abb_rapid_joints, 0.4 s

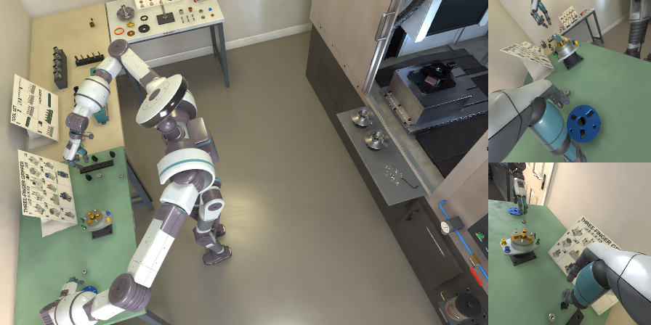R joints 101 72 -106 125 70 -48 31, 545 -245 234, -7 2 -100, 86 51 -5, 7, tips 21 38 153, 24 77 155, 9 54 93. L joints 89 55 -114 71 140 -57 -98, 661 395 51, 1 -1 -100, 0 100 -1, 114, tips 21 9 153, 30 -125 155, 6 -126 154. Torso joints 569. Base. Camera -76 993 1805, -11 -52 -84, -96 28 -5
T_ROB_R: MoveAbsJ [100.5,71.7,-105.6,125.0,70.1,-47.7,30.8], vmax, fine, tool0;
T_ROB_R: g_MoveTo 7.1;
T_ROB_R: Set_thumb [21.1,38.4,153.3];
T_ROB_R: Set_index [23.7,77.4,154.7];
T_ROB_R: Set_middle [8.7,54.5,92.8];
T_ROB_L: MoveAbsJ [89.3,54.9,-114.0,71.5,140.0,-57.2,-98.1], vmax, fine, tool0;
T_ROB_L: g_MoveTo 114.2;
T_ROB_L: Set_thumb [21.5,9.3,152.8];
T_ROB_L: Set_index [29.9,-124.9,155.0];
T_ROB_L: Set_middle [6.0,-125.6,154.5];
Set_torso [569.0];
Set_base [0.0,0.0,0.0];

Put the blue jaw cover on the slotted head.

T_ROB_R: MoveAbsJ [98.7,75.2,-105.6,125.0,68.5,-43.5,24.1], vmax, fine, tool0;
T_ROB_R: g_MoveTo 7.3;
T_ROB_R: Set_thumb [21.2,38.3,153.3];
T_ROB_R: Set_middle [8.7,54.4,92.4];
T_ROB_L: MoveAbsJ [89.3,54.8,-114.0,71.3,140.1,-57.2,-98.1], vmax, fine, tool0;
T_ROB_L: g_MoveTo 114.5;
T_ROB_L: Set_thumb [21.5,9.5,152.8];
T_ROB_L: Set_index [30.0,-124.9,155.0];
T_ROB_L: Set_middle [6.0,-125.9,154.4];
Set_base [0.0,0.1,0.0];
